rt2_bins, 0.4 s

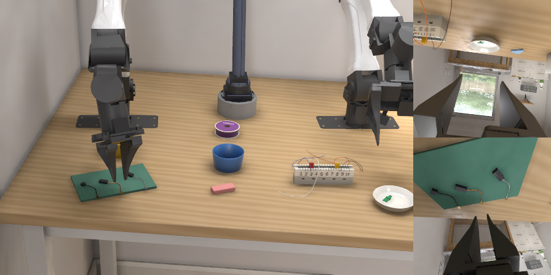R 395 -272 47, 45 17 -88, -35 94 1, 20. L 356 299 108, 86 -14 -48, 19 98 5, 75. Camera 1589 -167 775, -88 5 -47, 4 100 3

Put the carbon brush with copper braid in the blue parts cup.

0 130 130 110 130 122 126 188 128 128 128 128 128 128 0
